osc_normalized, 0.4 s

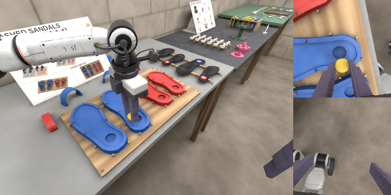R 339 -270 120, 0 0 -100, 0 -100 0, 128. L 452 159 70, 0 0 -100, -60 -80 0, 30. Base. Camera 151 22 435, 72 20 -66, 26 -96 0

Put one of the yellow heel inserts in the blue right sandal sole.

[0.000, 0.000, 0.000, 0.000, 0.000, 0.000, -1.00, 0.106, -0.049, -0.053, 0.000, 0.000, 0.000, 1.00, 0.000, 0.000, 0.000]
